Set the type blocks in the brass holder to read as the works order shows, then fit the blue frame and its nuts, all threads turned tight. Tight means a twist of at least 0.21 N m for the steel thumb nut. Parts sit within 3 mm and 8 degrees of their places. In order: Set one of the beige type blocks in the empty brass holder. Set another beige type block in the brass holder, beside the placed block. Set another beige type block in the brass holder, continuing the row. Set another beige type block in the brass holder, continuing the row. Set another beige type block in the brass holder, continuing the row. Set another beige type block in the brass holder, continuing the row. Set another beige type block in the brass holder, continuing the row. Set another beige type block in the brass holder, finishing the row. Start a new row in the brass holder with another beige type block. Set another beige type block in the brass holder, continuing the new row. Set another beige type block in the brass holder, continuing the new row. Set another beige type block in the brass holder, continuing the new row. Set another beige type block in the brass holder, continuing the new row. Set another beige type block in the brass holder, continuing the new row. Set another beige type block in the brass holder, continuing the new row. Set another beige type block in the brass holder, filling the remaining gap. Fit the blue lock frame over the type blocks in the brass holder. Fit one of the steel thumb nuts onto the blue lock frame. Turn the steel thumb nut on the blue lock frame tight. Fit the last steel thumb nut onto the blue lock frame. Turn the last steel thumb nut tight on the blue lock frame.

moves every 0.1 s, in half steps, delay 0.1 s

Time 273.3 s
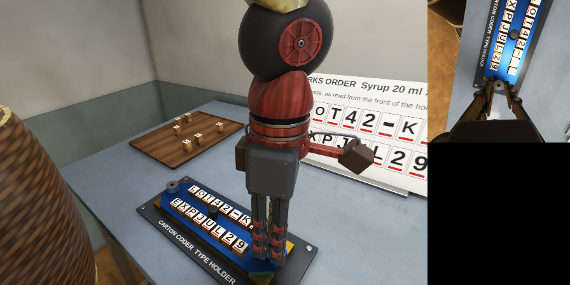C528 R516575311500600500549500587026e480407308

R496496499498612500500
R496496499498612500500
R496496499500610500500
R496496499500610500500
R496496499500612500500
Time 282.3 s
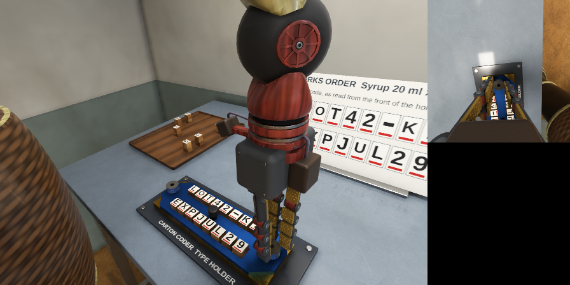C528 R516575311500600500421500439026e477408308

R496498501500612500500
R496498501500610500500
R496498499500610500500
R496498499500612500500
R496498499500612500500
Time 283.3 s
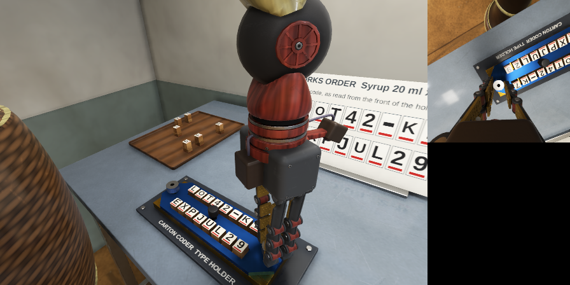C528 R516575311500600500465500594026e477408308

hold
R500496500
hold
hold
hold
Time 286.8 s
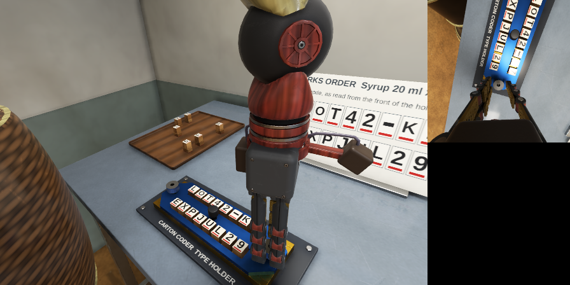C528 R516575311500600500532500595036e477409308

R496496499500474500500
hold
hold
hold
hold
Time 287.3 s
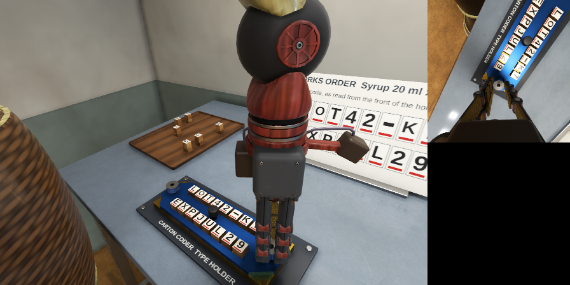C528 R516575311500600499515500599027e477409308

hold
R498498500502524500500
R498498500500552500500
R498498500500580500500
R498498500500604498500
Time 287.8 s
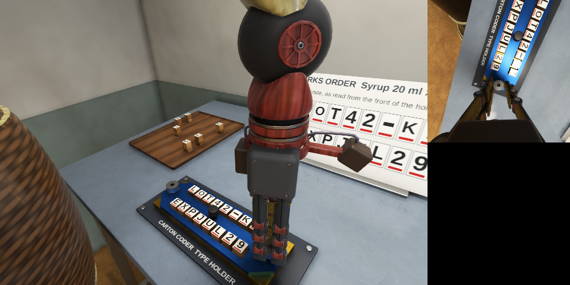C528 R516575311500600500540500592026e477409308

R498498500500614500500
R498498500500616500500
R498496500500616500500
R498496500500614500500
R496496499500608500500
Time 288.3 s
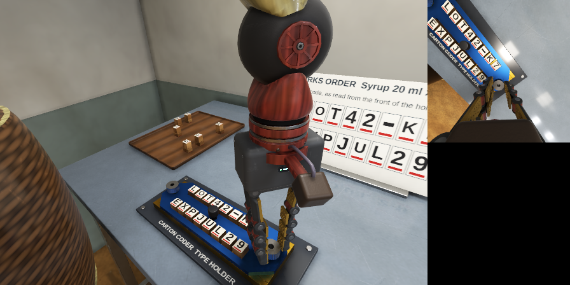C528 R516575311500600500600500509026e477409308

R496496499500600500500
R496496499500580500500
R496496499500560500500
R496496499500546500500
R498496500500538500500
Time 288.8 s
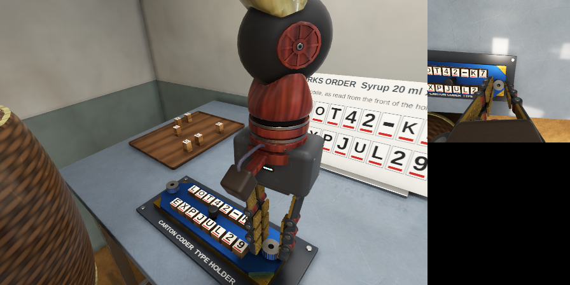C528 R516575311500600500581500442026e477409308

R498496500500528500500
R498496500500494500500
hold
hold
hold
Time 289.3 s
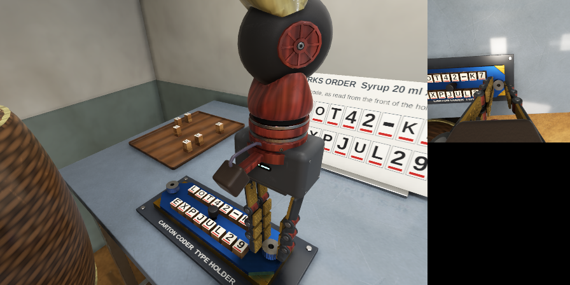C528 R516575311500600500573500432026e477409308

hold
R496496499500510498500
R496496499500522498500
R498496500502530500500
R498496500502534500500
R498496500500532500500
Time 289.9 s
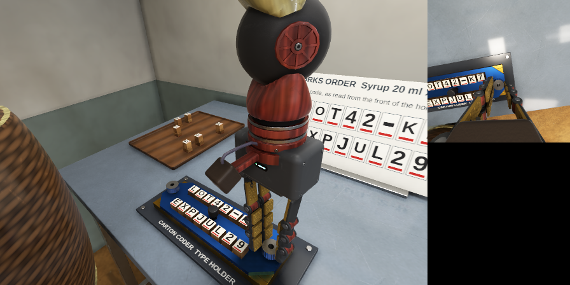C528 R516575311500600500562500422026e477409308

R498496500500526500500
R498496500500518500500
R496496499500514500516
hold
R496496499502504500500
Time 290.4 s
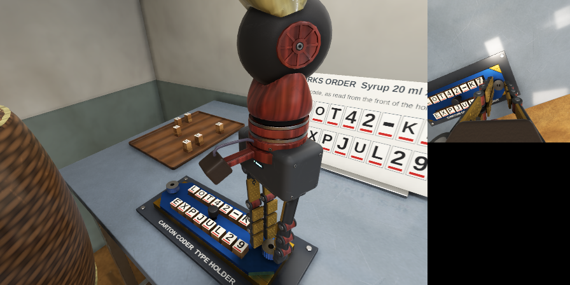C528 R516575311500600500547500412026e477409308

hold
R498496500500502500500
hold
hold
hold
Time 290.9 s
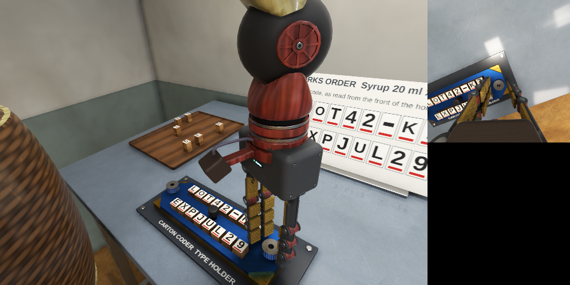C528 R516575311500600500546500411042e477409308

hold
R497492497
R496482499
R496460499
R496438499
R499420498
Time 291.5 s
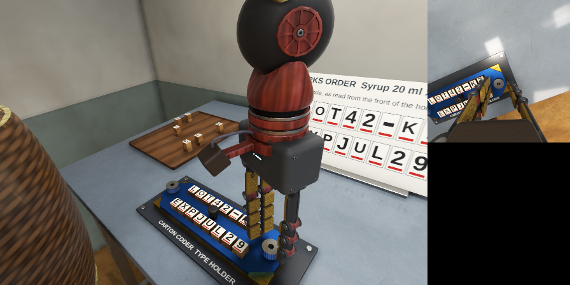C528 R515571311500600500545500411042e474406307

R499412498
R498418500
R498432500
R500454500
R499474498
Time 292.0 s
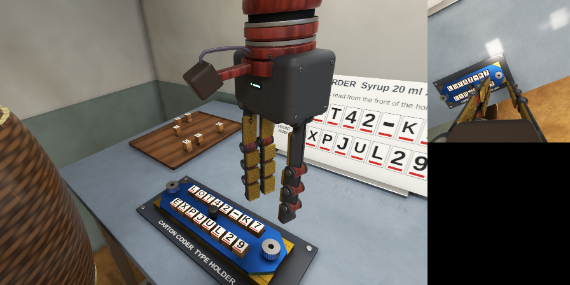C528 R515551311501600500545500411042e462391306

R499488498
hold
hold
hold
hold
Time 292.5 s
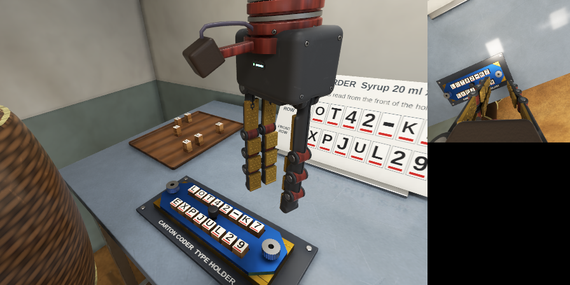C528 R516548311500600500545500411042e460390306

hold
hold
hold
hold
hold
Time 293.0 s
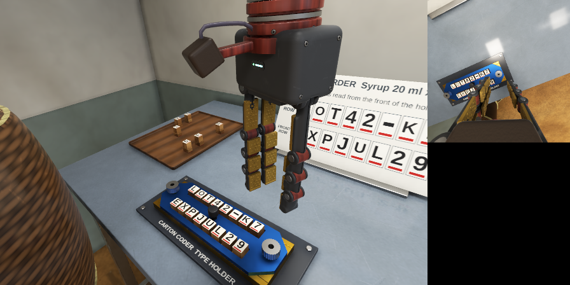C528 R516548311500600500545500411042e460390306

done
